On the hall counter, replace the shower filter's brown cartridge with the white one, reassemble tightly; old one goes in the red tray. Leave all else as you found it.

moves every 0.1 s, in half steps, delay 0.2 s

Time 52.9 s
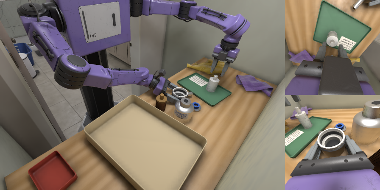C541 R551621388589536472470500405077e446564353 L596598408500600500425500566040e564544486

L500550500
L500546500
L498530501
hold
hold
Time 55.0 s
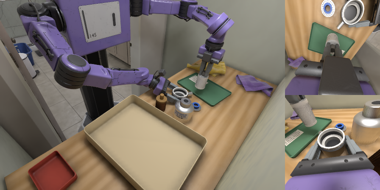C541 R551621388589536472470500405077e446564353 L573595399501600500425501566016e564542482

L407502462
L432512473
L463514487
L484508494
hold
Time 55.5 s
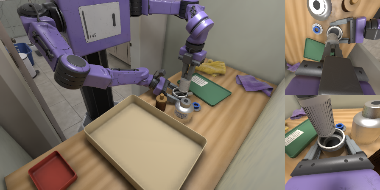C541 R551621388589536472470500405077e446564353 L551593389500600500425500566016e563540473

hold
hold
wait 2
L499520503
L499542503
L499556503e499530498
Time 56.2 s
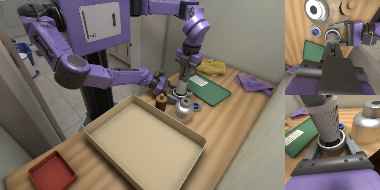C541 R551621388589536472470500405077e446564353 L549594389500600500425500566016e562540472

L501554502e498532496
L500546500
L500540500
L501546502
L501548502
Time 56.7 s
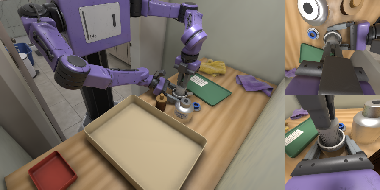C541 R551621388589535472470500405077e446564353 L549603389500600500425500566016e562545472

L501538502
L501536502502500499500
L501528502
L501518502
L501510502
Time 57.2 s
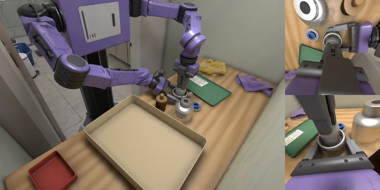C541 R551621388589535472470500405077e446564353 L549606389500600499425501566016e562546472

L501502502
hold
L501500502
Le498508496
hold
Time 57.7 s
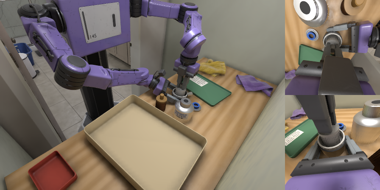C541 R551621388589536472470500405077e446564353 L549606389500600499425500566016e562546472

hold
hold
L499502503502500499524
hold
hold
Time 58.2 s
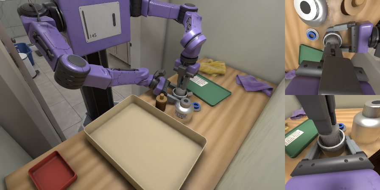C541 R551621388589536472470500405077e446564353 L549606389500600500425500566016e562547472

hold
L500498500500502500500
L500480500500508500500
L502458499500516500529
L507436492499526498500
L518426483499536498500
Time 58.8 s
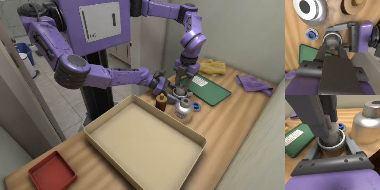C541 R551621388589536472470500405077e446564353 L550606389500600500425500567040e562546472

L537430467500540500500e493480470
L555446452500542500500e488490455
L561482447500542500500e484510452
L560518449500544500500e482522453
L549558459500544500500e482542462
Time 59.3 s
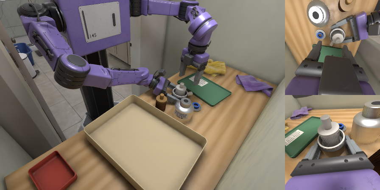C541 R551621388589536472470500405077e446564353 L555591384500600500445500583069e561541468

L538584469499542498500e483552468
L524602480499542498500e483560479
L515604489499540498500e485558487
L506590495499536498500
L504572498497528499500
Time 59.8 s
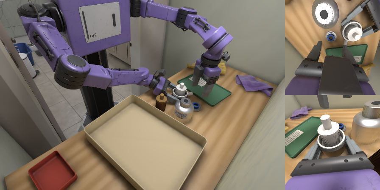C541 R551621388589536472470500405077e446564353 L565603375500600501474499597069e557549459

L499542498
hold
hold
hold
hold
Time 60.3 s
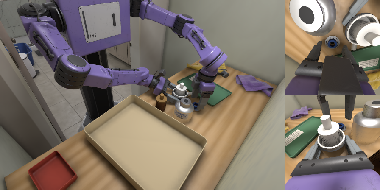C541 R551621388589536472470500405077e446564353 L566617374500600500493500600069e555556458

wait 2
L500516500
L500532500502500499500
L501544502
L498540501
L501526502
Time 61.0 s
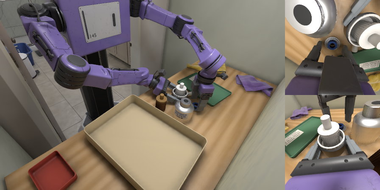C541 R551621388589536472470500405077e446564353 L566620374500600500493500600069e555557457

L498512501
hold
hold
L500500500500500500479
hold
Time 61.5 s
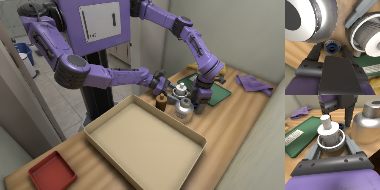C541 R551621388589536472470500405077e446564353 L567625375500600500493500600069e554559457

hold
hold
L498488501e500504504
L498470501500500500492
L495444503
L492420506
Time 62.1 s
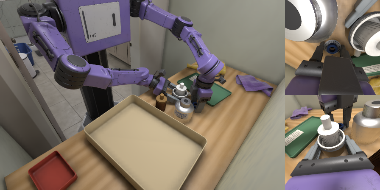C541 R551621388589536472470500405077e446564353 L567624375500600501493499600053e554559457

L483402515e519458522
L474394524e521454526
L459398535e522458536
L446410545
L436434552
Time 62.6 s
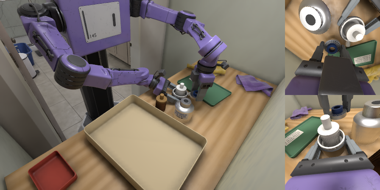C541 R551621388589536472470500405077e446564353 L563606377501600500493500600053e558553460

L437462554
L446492545
L464514532e506508522
L479520517
hold
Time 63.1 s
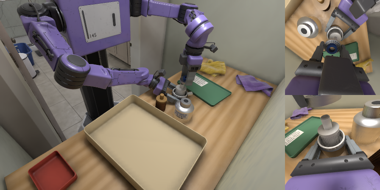C541 R551621388589536472470500405077e446564353 L551595387501600500493500600053e562545470

L496504502
hold
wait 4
L498506501
L498512501
L498518501497500499500
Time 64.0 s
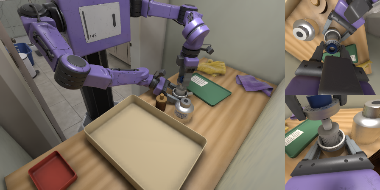C541 R551621388589536472470500405077e446564353 L550598389500600500493500600053e562547471

L500518500
L500520500
L500522500
L498524501
L498524501
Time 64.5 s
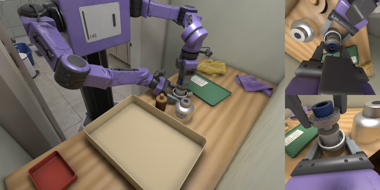C541 R551621388589536472470500405077e446564353 L550601389500600499493501600053e562549472

L498516501
hold
hold
hold
L500500500500500500514
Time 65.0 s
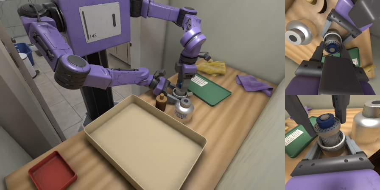C541 R551621388589536472470500405077e446564353 L550605389500600499493501600053e562551472

hold
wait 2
L498492501500496500500
L498478501500490500500e500496500
L499464498500480500527
L499454498500470500500
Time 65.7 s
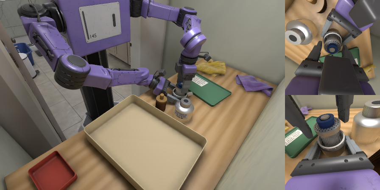C541 R551621388589536472470500405077e446564353 L550605389500600499493501600067e562551472

L498456490500462500500
L498464477502458499500
L497478457502456499500
L495490438500456500500e482486438
L494502426500458500500e475498432
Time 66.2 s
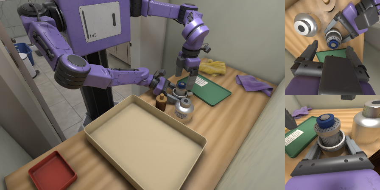C541 R551621388589536472470500405077e446564353 L550598388500600499474501596094e562546470

L493508419500458500500
L494512421500458500500
L495512425499458498500
L496510435497462499500
L496506449497468499500
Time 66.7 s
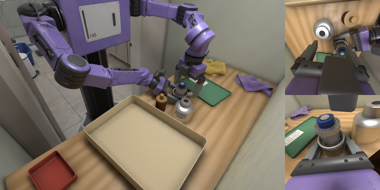C541 R551621388589536472470500405077e446564353 L549597372500600501441499581094e556544455

L497502466497478499500
hold
hold
L500500500500500500500
hold
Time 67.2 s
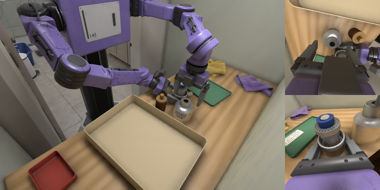C541 R551621388589536472470500405077e446564353 L548599361500600500425500566094e550543445

hold
L498498501
hold
hold
hold
L498518501e499518498
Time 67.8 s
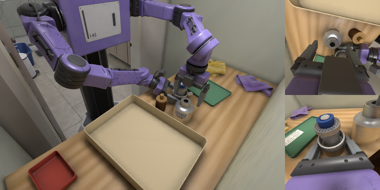C541 R551621388589536472470500405077e446564353 L548599361500600500425500566094e550542445

L498538501
L498562501
L500570500
L498566501
L496554502
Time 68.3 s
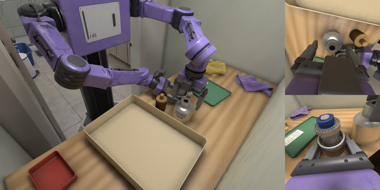C541 R551621388589536472470500405077e446564353 L548606361500600500425500566094e550546445

L498532501
hold
hold
hold
L500498500500500500460
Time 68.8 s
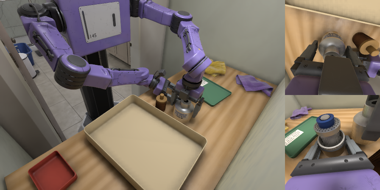C541 R551621388589536472470500405077e446564353 L548615361500600500425500566094e549550445

L500498500500500500460
L500498500500500500460
hold
L498498501500500500460
L498498501500500500490e499506498
L498490501500496500490e501502502
L498474501500488500490e503494505
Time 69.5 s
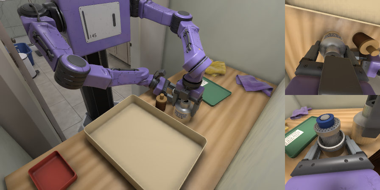C541 R551621388589536472470500405077e446564353 L548615361500600500425500566079e549550445

L500452504500478500500
L500428509500468500500
L500414518500462500500
L500410529500458500500e524448526
L502414541500458500500e526450536
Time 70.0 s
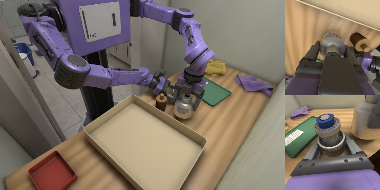C541 R551621388589536472470500405077e446564353 L548606362500600500416500555079e550547446

L503420554500458500500e529452548
L505428566500458500500e532454558
L505442580503456501500
L504460584503456501500
L503482587503456501500
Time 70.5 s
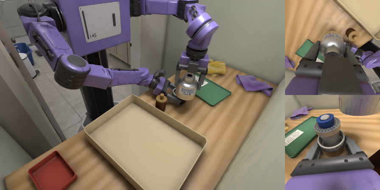C541 R551621388589536472470500405077e446564353 L548589372501600499403501525079e556536455

L504500573501462502500
L503516554501468502500
L501518530501478502500
L500514513
hold
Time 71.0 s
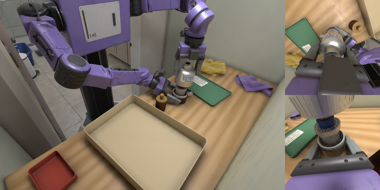C541 R551621388589536472470500405077e446564353 L550587388500600500400500496079e561531470

hold
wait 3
L497498499
Le500504500
hold
L498498501
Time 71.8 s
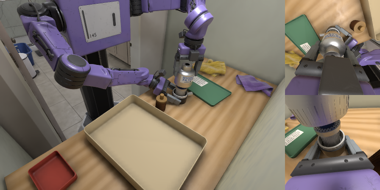C541 R551621388589536472470500405077e446564353 L550588389500600500400500493079e562531472

hold
hold
L498516501499500498500
L498534501
L497554504e503528501
L498556501e503532501
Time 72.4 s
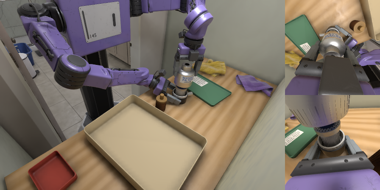C541 R551621388589536472470500405077e446564353 L549588389500600500400500493079e562532472

L499554503e502530499
L500542500e501526497
L498532501e500520496
L498524501500506500500e500512500
L498514501500538500500e502512499
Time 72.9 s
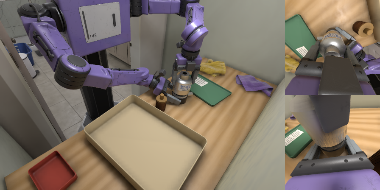C541 R551621388589536472470500405077e446564353 L549600389500600500400500493079e562538471

L500506500500576500500e500518504
L500502500499604498500
L500502500499614498500e500526504
L500502500499616498500
L500502500498610501500
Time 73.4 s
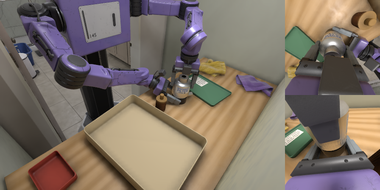C541 R551621388589536472470500405077e446564353 L549603389500600500402500520079e562542471

L500502500498576501500e500520504
hold
L498500501499510498500
hold
hold
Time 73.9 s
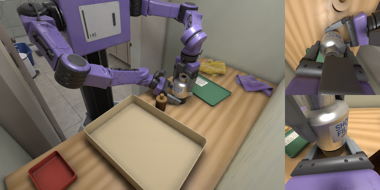C541 R551621388589536472470500405077e446564353 L549603389500600500443500582079e562546472

L500500500498524501500
L500502500498552501500
L500502500498586501500e499520503
L500502500500610500500
L499502498498624501500e497530504
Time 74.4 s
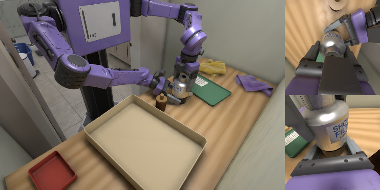C541 R551621388589536472470500405077e446564353 L549603389500600500455500589079e562546472

L497502499498630501500
L498502501498630501500e496532500
R498496501 L498502501498630501500
L498502501498630501500e495534503
L498502501499630503500
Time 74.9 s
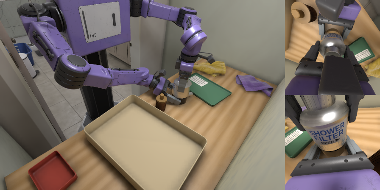C541 R551621388589536472470500405077e446564353 L549603389500600500532500595079e562551472

L497502499499630503500e493530499
L498502501501630502500
L498502501500630500500e492530497
L498502501500626500500
L498502501501610502500e492528497
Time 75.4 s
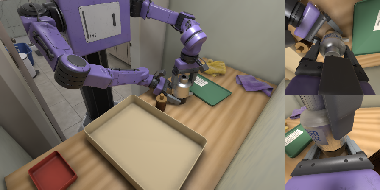C541 R551621388589536472470500405077e446564353 L549603389500600500599500516079e560557471

L498502501501588502500
L498500501501554502500
L498502501500520500510
L498502501501480502509
L498502501501448502500e503492501
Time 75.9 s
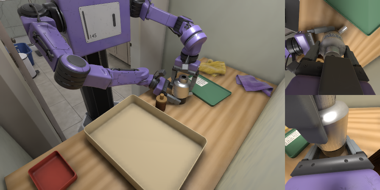C541 R551621388589536472470500405077e446564353 L549604389500600500582500443079e559562471

L498498501500410500500
L498498501500384500500e505480502
L498496501500368500500
L498498501500364500500e506478504
L498498501500364500500
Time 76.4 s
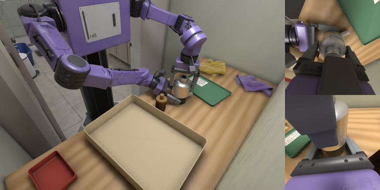C541 R551621388589536472470500405077e446564353 L549604389500600500598500483088e560559471

L500498500500364500500e506476504
L500496500500364500500
L500498500502364499500e504474500
L498498501502362499500
L500498500500362500500e503474496
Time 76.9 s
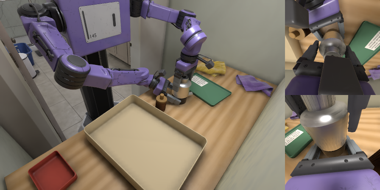C541 R551621388589536472470500405077e446564353 L549604389500600499565501576088e561553472

L500498500500362500500
L498498501500364500500e502480499
L498498501500364500500
L498498501500364500500e501478497
L500498500500364500500
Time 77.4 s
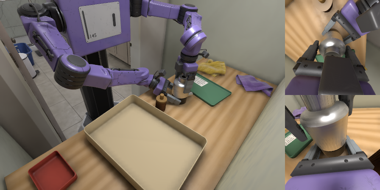C541 R551621388589536472470500405077e446564353 L549604389500600500467500595088e562547472

L498498501500364500500e500474496
L498498501500364500500
L499498503500362500500e499472498
L500498500500362500500e498470496
L500498500500362500500e498478496
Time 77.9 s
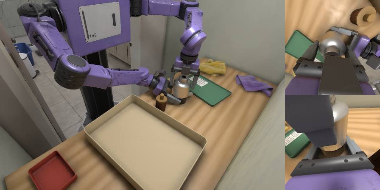C541 R551621388589536472470500405077e446564353 L549604389501600500402501520088e562541471

L500498500500364500500
L498498501500364500500e497474493
L499498503500364500500
L498498501500366500500e496472495
L498498501500384500500
